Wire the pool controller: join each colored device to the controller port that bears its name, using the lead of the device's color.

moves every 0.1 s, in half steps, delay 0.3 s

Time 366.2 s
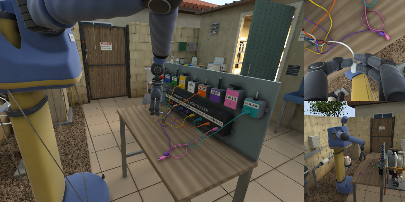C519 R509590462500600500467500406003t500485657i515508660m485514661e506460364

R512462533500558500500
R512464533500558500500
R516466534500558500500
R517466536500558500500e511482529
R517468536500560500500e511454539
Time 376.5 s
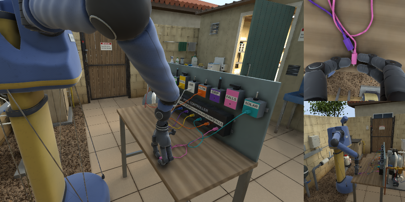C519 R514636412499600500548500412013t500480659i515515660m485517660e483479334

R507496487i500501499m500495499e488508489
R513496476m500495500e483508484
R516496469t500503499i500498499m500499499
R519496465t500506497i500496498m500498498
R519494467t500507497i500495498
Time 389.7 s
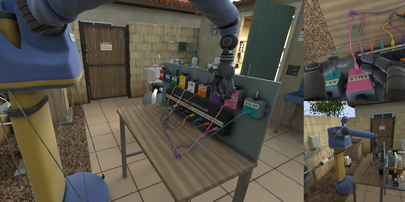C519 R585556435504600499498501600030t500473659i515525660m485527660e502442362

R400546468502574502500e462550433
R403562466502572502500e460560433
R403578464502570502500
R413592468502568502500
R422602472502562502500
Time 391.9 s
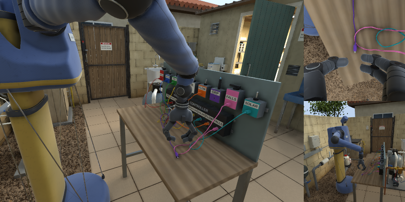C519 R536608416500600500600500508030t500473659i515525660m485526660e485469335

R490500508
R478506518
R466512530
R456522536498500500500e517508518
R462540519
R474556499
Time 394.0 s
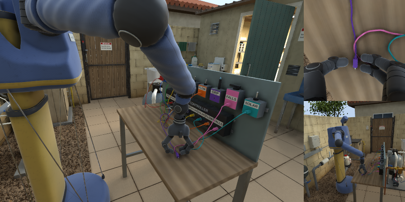C519 R536632423500600499600500508030t500473659i515525660m485526660e493482345

R502518482t500503500i500495500m500495500
R502510492500498500500t500503500i500495500m500496500
Rt500503500m500495500
Rt500503500i500496500m500496500
Rt500504500i500495500m500496500
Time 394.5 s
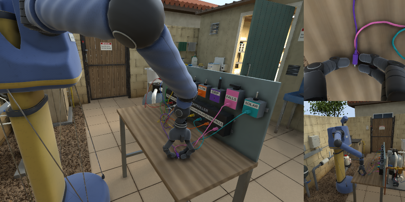C519 R537635417500600500599500511020t500477658i515520659m485520660e491483343

R494500499t500504500m500495500
Rt500504500i500500501
R491500492t500501500i500501500m500495500
R489500482t500498500m500495500
R484500466t500501499i500498499m500500499
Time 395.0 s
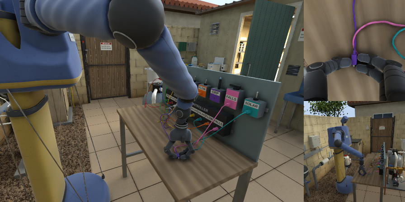C519 R538635417500600500599500512009t500483659i515517660m485513660e490483342

R480500455t500504498i500495499m500499499e477496473
R480500449t500507496i500492497m500498497e477492473
R480498447t500506497i500491497m500496498
R479498451
R480498455t500505498
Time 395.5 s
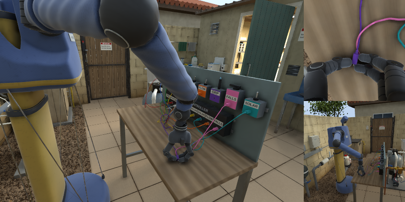C519 R536635410500600500599499512008t500484658i515519660m485511659e485482336

R486498467
R490498480
R493496493i500493497m500496498
hold
hold
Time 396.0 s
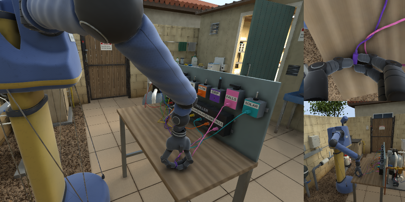C519 R532635398500600500599500512005t500486657i515517660m485510659e479481330

hold
hold
hold
hold
R498498502i500495498
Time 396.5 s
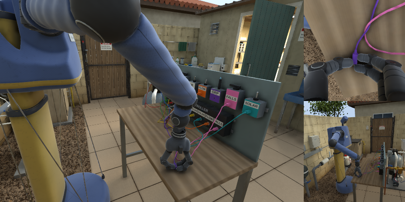C519 R532635398500600500599500512005t500486657i515516660m485510659e479481329

Rt500502499i500498499m500499499
R498500500t500499500i500501500m500501500
Rt500498500i500502500m500502500
R498496502t500496500i500503499m500504500
R497490504t500495500i500504499m500505500
R498482510t500489501i500510500m500513501
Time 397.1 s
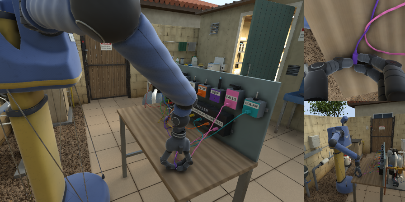C519 R532635397500600500599500512007t500485657i515518660m485511659e479481329

R496478518t500491501
R495482524t500494501i500504501
R495488525
R494492521
R495496515i500499500m500501500
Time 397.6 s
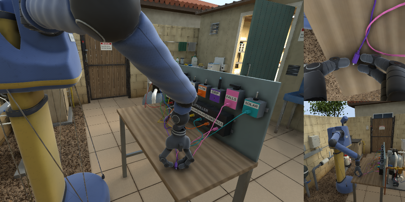C519 R532632400500600500599500512028t500474658i515527660m485523660e479480330

hold
hold
hold
R500496502500506498500t500505500i500495500m500495500e504494503
R502496502500514498500e504496503
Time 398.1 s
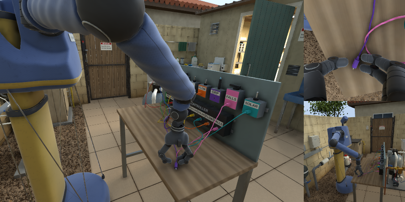C519 R531632404500600500599500512030t500473658i515526660m485525660e480481331

R504498501500524500500i500495500m500495500
R506502499500530500500t500503500i500495500m500495500
R506508501500530500500i500495500m500495500
R504514501500528500500t500503500i500495500m500495500
R502514500500518500500t500503500i500495500m500495500
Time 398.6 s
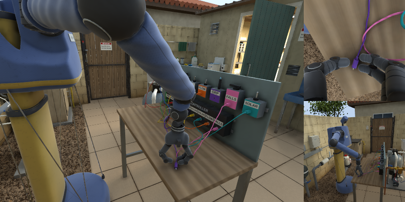C519 R532632404500600500600500499020t500478658i515521660m485521660e481480331

R500510500t500504500i500495500m500495500
R498504502500502500500t500504500i500495500m500495500
R498500502t500499500i500495500m500501500
R498500502i500495500m500501500
Ri500495500
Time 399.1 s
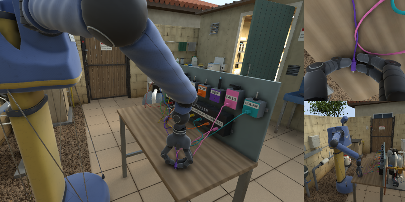C519 R533636404500600500598500482009t500482659i515513660m485514660e482483333

R498500502t500501500i500499500m500499500
Rt500509496i500495497m500493497
Rt500517491i500489493m500487493
Rt500521487i500484490m500483490
Rm500483490
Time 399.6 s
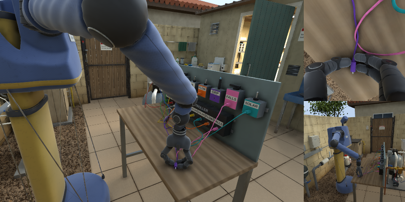C519 R533636404500600500598500482008t500481659i515509660m485514660e482483333

hold
R498496502m500482491
R493486503t500519489
R491472504500498498500i500484490
R484446507500492498500
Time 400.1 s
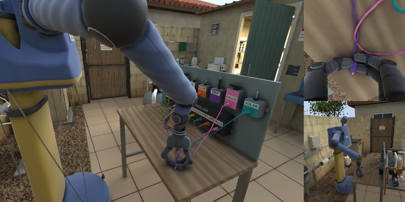C519 R533636404500600500598500482004t500485657i515508660m485513660e482483333

R480424510498484500500e485470483
R478404520498468502500e489462485
R478396526500456502500e490458488
R482400531500446502500
R486404532500442502500
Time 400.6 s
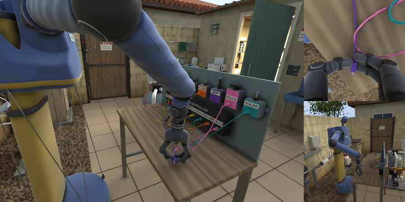C519 R530620406501600500600499495003t500485658i515508660m485513661e478476328

R493412535500440502500
R499418536498440502500
R506422540498440502500
R512426543500440502500e522470521
R519430549500438502500e531466531
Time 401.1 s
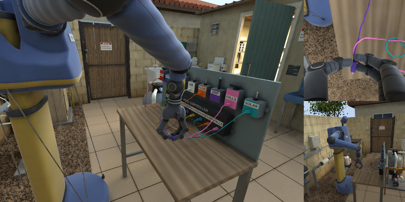C519 R527598413501600500591499541003t500485658i515508660m485513661e477468327

R527432550500440500500e532468533
R533438551498440500500e536472536
R540440553500440500500e540472547
R546446556500440500500e541472549
R551450559500442500500e542468553
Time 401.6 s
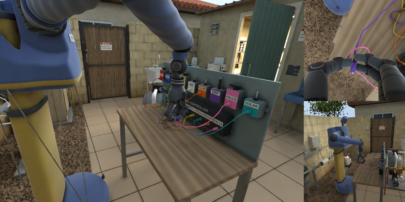C519 R532580425500600500555500584003t500485658i515508660m485513661e485460335

R559456563500442498500e548448569
R567466562498440498500e548450575
R578476560498442498500e549468579
R586490560500446498500e549486581
R590498559501454496500e546494578
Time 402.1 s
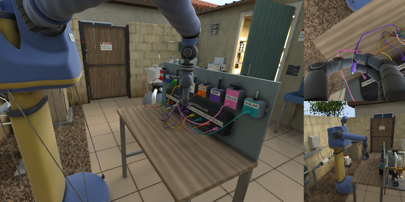C519 R547567441500600500502500600003t500485658i515508660m485513661e497448352

R587506554501464496500e543500580
R573508543501476496500
R557510534500486498500t500519488i500483490m500481489
R538506522500494498500
R524502513
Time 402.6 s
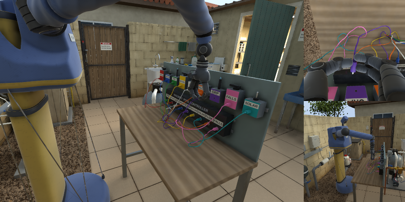C519 R571567456501600501460500592003t500485658i515508660m485513661e509445374

R509500506
hold
R496498499500500498500
hold
hold
